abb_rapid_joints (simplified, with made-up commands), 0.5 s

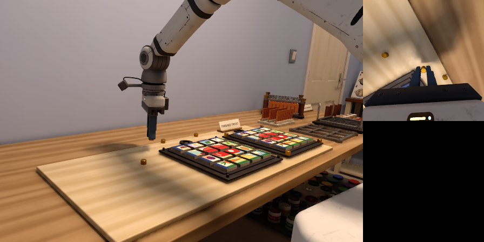R joints -7 52 76 0 51 -64, 710 79 63, 2 0 -100, 95 -32 1, 14. Torso joints 537. Base. Camera -15 506 292, 79 -58 -21, -58 -81 6
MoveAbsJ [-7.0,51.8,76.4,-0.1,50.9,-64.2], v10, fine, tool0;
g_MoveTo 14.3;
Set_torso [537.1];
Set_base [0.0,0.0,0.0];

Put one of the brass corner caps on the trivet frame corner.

MoveAbsJ [-5.9,46.3,88.7,0.1,44.3,-61.6], v100, fine, tool0;
g_MoveTo 7.9;
